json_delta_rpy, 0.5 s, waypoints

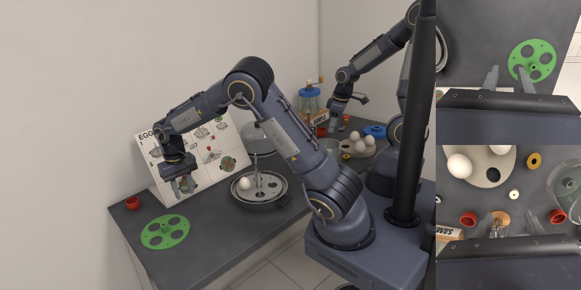R 373 -295 123, 21 8 -97, -34 94 0, 60. L 462 399 142, 0 0 -100, 15 99 0, 36. Camera -281 753 688, 74 -51 -44, -62 -77 -15

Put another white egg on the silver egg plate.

{"right": {"position": {"x": -54.8, "y": -118.9, "z": -30.4}, "rotation": {"roll": 0.8, "pitch": -3.0, "yaw": -0.2}}, "left": {"position": {"x": 0.2, "y": -0.3, "z": 0.0}, "rotation": {"roll": 0.1, "pitch": 0.0, "yaw": 0.0}}}
